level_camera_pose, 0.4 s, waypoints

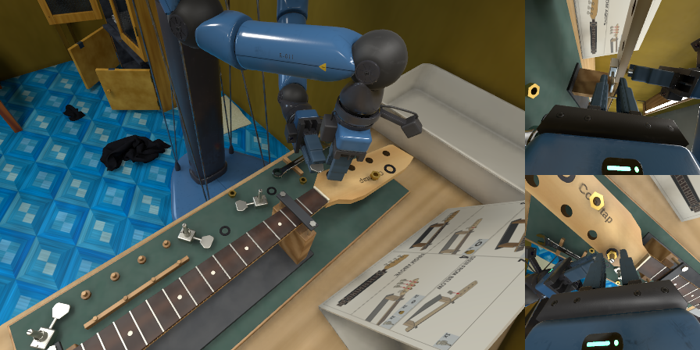R 165 431 368, 0 100 0, -9 0 -100, 28. L 144 480 420, 17 1 -99, 0 -100 -1, 20. Base. Camera 605, 4 78 62, 100 -6 0
R541608342500600500491500400028 L536620355517501401500400499020 B500500500

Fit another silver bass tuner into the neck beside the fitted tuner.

R538602343500600500510500400040 L537619371517502402500400498020
